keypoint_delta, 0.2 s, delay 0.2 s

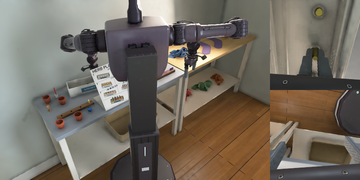R 353 788 1259, 0 100 0, -62 0 -79, 110. L -354 947 1420, 1 100 -1, -40 1 92, 9. Base. Camera 985, -2 59 81, 100 4 0

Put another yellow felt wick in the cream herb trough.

R500500500 L500500500495500512505499488 B500500500
